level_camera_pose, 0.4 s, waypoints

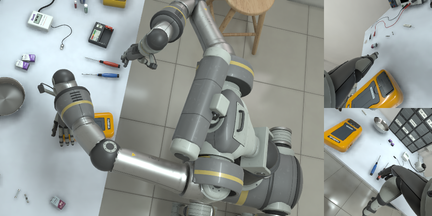R 118 1467 694, 28 96 -5, -95 28 16, 81, tips 13 -10 103, 18 89 104, 3 90 105, -11 90 102, -24 88 86. L -135 1524 472, 1 100 0, -10 0 99, 15, tips 48 -85 65, 23 -116 86, 4 -110 100, -14 -113 90, -36 -98 76. Camera 1587, 13 93 34, 99 -14 0
R530867424528596495405528516081t500500500i500500500m500500500r500500500l500500500 L466881368501600500490500599015t500500500i500500500m500500500r500500500l500500500

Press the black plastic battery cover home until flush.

L466881368501600500490500599000t480518515i501521514m501577457r506581460l517568474
